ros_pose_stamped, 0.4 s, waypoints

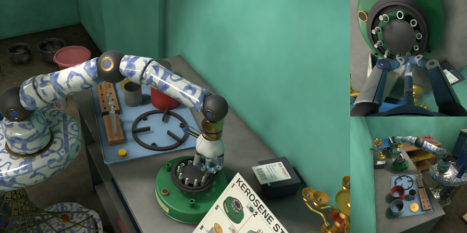R 614 -278 150, 2 -2 -100, 99 15 1, 2, tips 0 -9 146, 8 4 146, -8 4 146. Base. Camera 284 -960 1052, 22 70 -68, 96 -26 4
pose: {position: {x: 0.6135, y: -0.2775, z: 0.1499}, orientation: {x: 0.652, y: 0.758, z: -0.004, w: 0.014}}
gripper: {position: 0.0018}
thumb: {thumb_x: 0.0000, thumb_y: -0.0090, thumb_z: 0.1457}
index: {index_x: 0.0076, index_y: 0.0044, index_z: 0.1457}
middle: {middle_x: -0.0079, middle_y: 0.0042, middle_z: 0.1459}
base: {forward: 0.0000, left: 0.0000, turn_left: 0.000}

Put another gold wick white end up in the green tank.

pose: {position: {x: 0.6137, y: -0.2776, z: 0.1343}, orientation: {x: 0.652, y: 0.758, z: -0.004, w: 0.014}}
gripper: {position: 0.0000}
thumb: {thumb_x: 0.0000, thumb_y: -0.0102, thumb_z: 0.1458}
index: {index_x: 0.0086, index_y: 0.0044, index_z: 0.1458}
middle: {middle_x: -0.0089, middle_y: 0.0042, middle_z: 0.1460}
